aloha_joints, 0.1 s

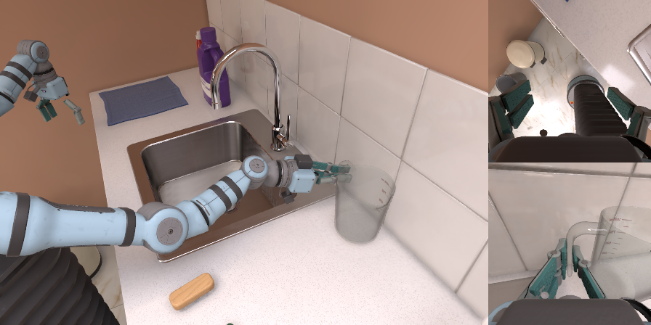R joints 40 34 46 -36 -38 65, 551 -672 1011, 51 -82 -27, -84 -54 3, 8. L joints 70 0 45 0 -115 0, 553 211 1031, 0 0 -100, 0 -100 0, 120. Torso joints 392. Camera -93 -702 1560, 71 32 -62, 36 -93 -7
[1.221, 0.000, 0.786, 0.001, -2.007, 0.001, 1.00, 0.701, 0.602, 0.801, -0.637, -0.669, 1.129, 0.07, 0.392]

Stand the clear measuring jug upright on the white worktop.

[1.221, 0.002, 0.785, 0.002, -2.008, 0.000, 1.00, 0.727, 0.597, 0.702, -0.705, -0.611, 1.200, 0.00, 0.392]
